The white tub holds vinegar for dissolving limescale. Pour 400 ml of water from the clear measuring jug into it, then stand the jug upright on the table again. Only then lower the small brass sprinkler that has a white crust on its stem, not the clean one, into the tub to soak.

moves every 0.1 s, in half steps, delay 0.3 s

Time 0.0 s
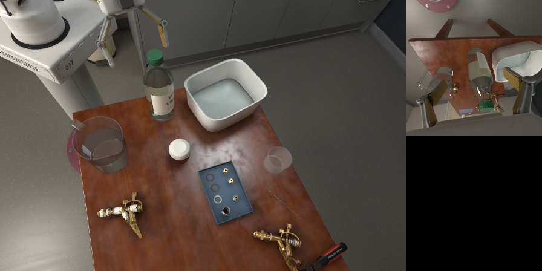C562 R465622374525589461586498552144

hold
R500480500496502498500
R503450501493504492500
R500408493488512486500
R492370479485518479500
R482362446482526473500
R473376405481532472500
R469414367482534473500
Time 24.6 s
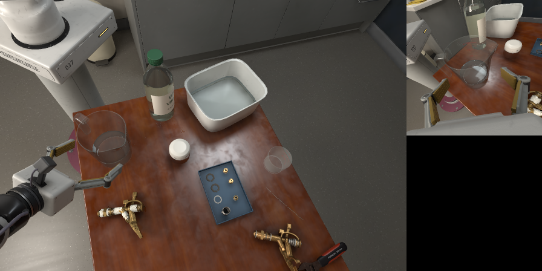C562 R438646308535560572590500456135

R555448403453578518460
R574468429467590507472
R583494459479598500500
R578518480489598497500
R563536501495588499500
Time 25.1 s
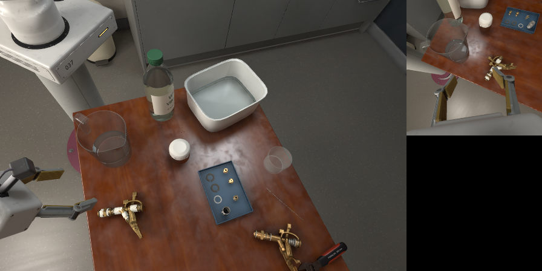C562 R437634283533588534575497434092

R543544510497572499500
R524538514498552501500
R511528512500532500500
R507514508500516500500
hold
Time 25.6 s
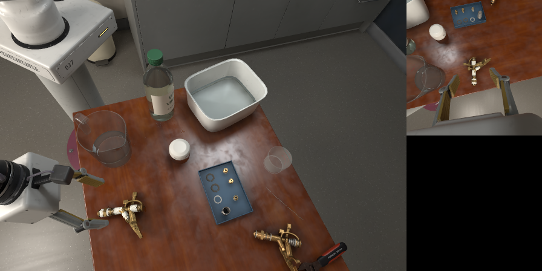C562 R451637279543590502525490404084

hold
hold
R504526500500502500500
R510554501500506500500
R516582500
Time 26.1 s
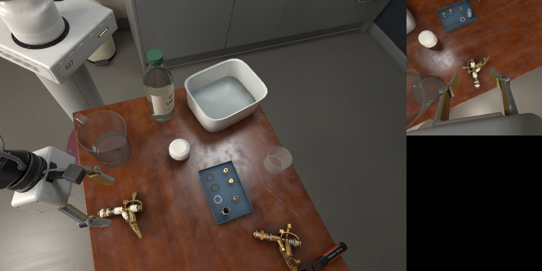C562 R452640280543590495510490401084

R520592498500506500500
R519590496
R519580496
R514564496
R512550497
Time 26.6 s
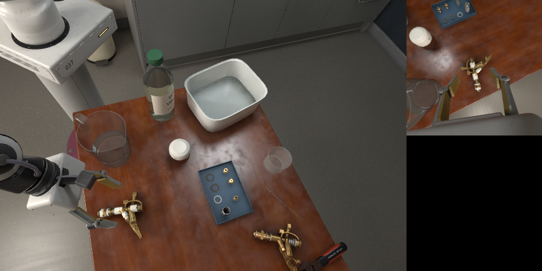C562 R454650280543590495508490401084

R507530496
R503516498
hold
R500502500500500500460
R500500500500500500460
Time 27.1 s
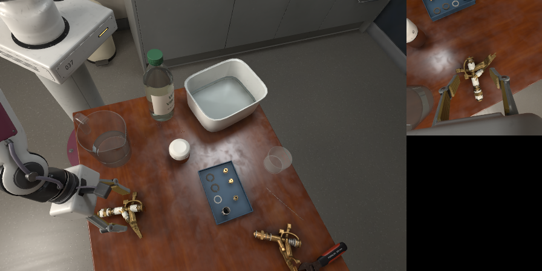C562 R457663279543590494507490401084

R500500500500500500460
hold
R500500500500500500460
R500500500500500500460
R502500499500500500460
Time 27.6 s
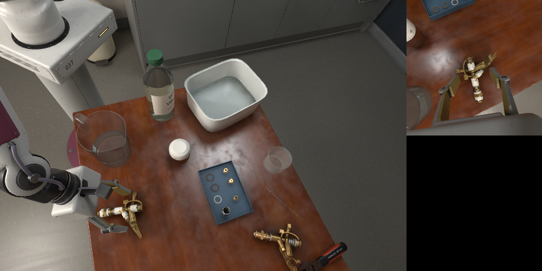C562 R457663279543590494507490401079

R502488499500500500490
R502472499500500500490
R500448500500500500490
R500430500
R498424501
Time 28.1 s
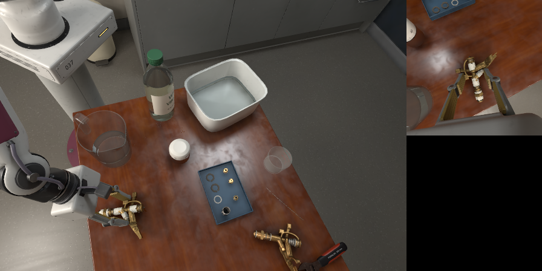C562 R457663279543590494507490401054

R500432500
R500452500
hold
hold
hold
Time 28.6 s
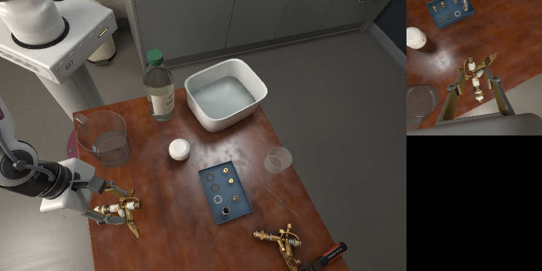C562 R457651279543590494507490401054

hold
R520496511503496498500
R545492525507490496500
R578482547511482496500
R601472566511474496500
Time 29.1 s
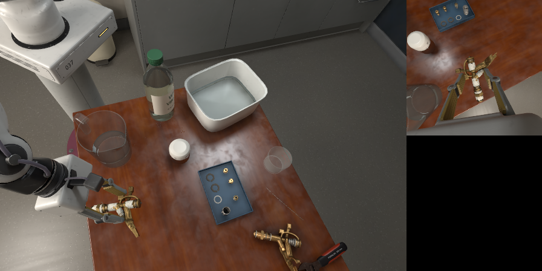C562 R457648279543590494507490401054

R612462585511468498500
R614454596507464500500
R609450603504462502500
R602448607500460504500
R596448613497458506500
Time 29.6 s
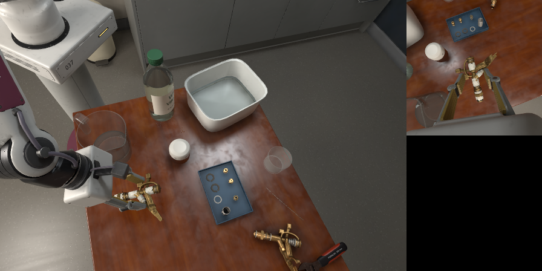C562 R471645288545589504518496402054

R591446616493458508500
R586446621491460508500
R581450624491460508500
R581454627489462504500
R577460629490462503500
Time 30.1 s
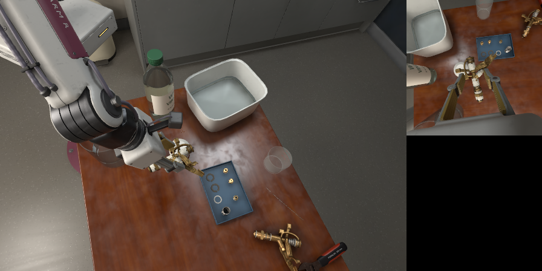C562 R491635309538591515544497410054

R577468633491464501500
R576476634494466497500
R577490636497470495500
R575502637500474493500
R577516636506478490500
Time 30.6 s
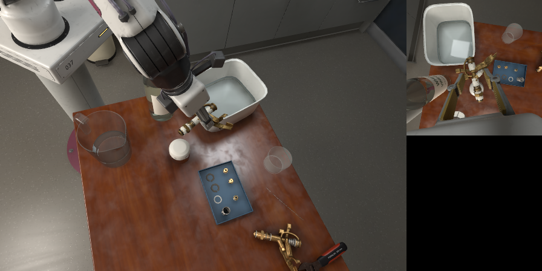C562 R507626334530594517566493425054

R572528632510484490500
R561532608510488490500
R544532581511494491500
R526520545
hold
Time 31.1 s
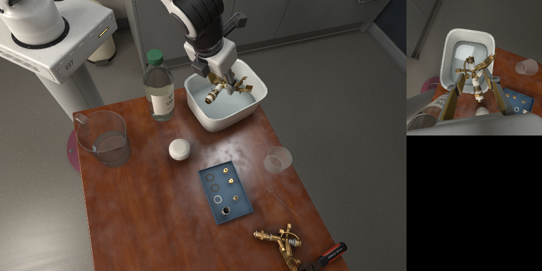C562 R522627361531592523578489438054

hold
hold
R500500500
hold
R500514500
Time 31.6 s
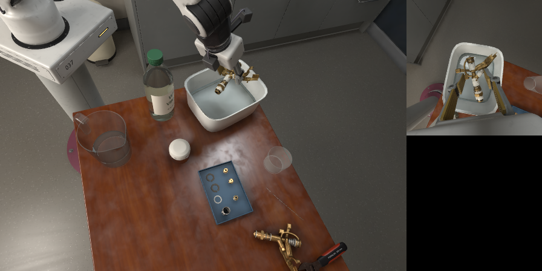C562 R528631371533590528579489440054

R501538502
R499568503
R499588503
R498598501
R500598500
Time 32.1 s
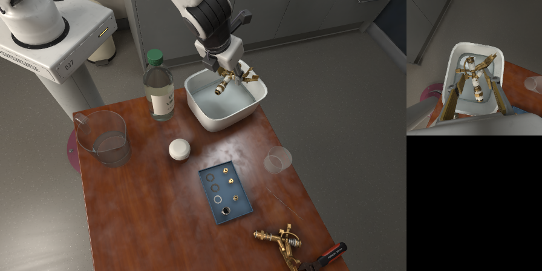C562 R528633371533590528579490439054

R499590498
R499578498
R497564499
R500548500
R500532500
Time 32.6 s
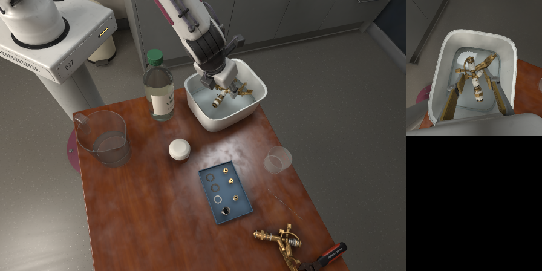C562 R528651371533590528579490440054

R500518500
hold
hold
hold
R500498500
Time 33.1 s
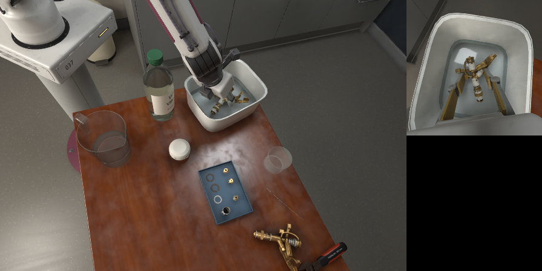C562 R528661371533590528579490439054

R500498500500500500518
hold
hold
hold
hold
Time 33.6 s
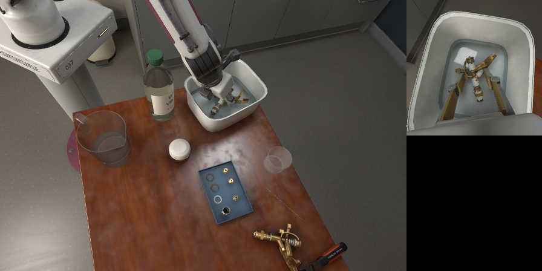C562 R528661371533590528579490439054

hold
R500498500
R496484498
R493462495
R488432495
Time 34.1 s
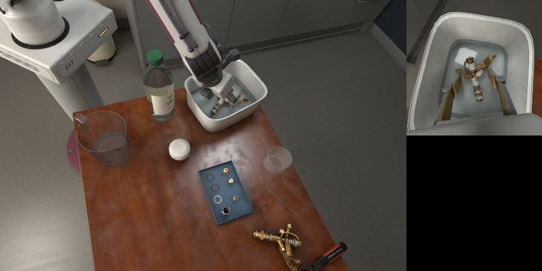C562 R528661371533590528579489439072

R487406494
R486380496
R485364497
R471356503
R460358507501500502540
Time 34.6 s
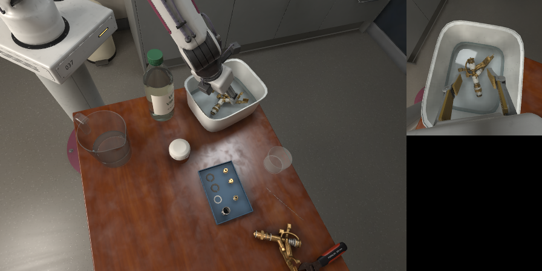C562 R526653371534590528579489439072

R453376511501500502540
R454398513501500502540
R468436509501500502540
R482466506500500500540
R492490502501498502540
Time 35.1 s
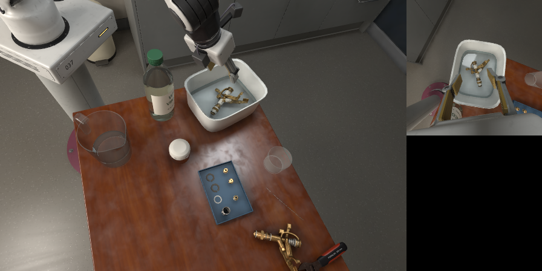C562 R521626371534590528579489439072

R498498501500498500528
hold
R500500500500500500500
R500500500
hold
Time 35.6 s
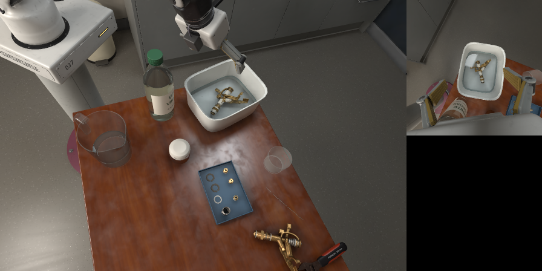C562 R517618372533590528579490439144

hold
hold
hold
hold
hold
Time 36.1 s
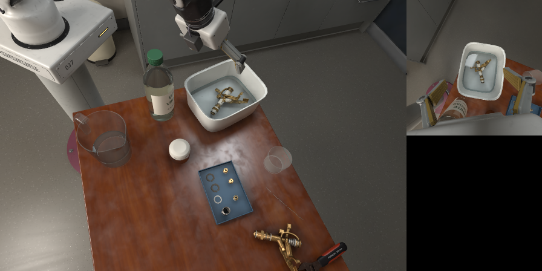C562 R517618372533590528579490439144

hold
hold
hold
hold
hold
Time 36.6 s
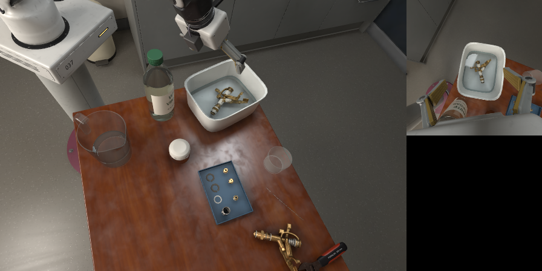C562 R517618372533590528579490439144

hold
hold
hold
hold
hold
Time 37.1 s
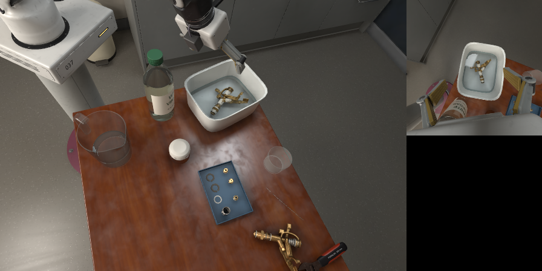C562 R517618372533590528579490439144

done
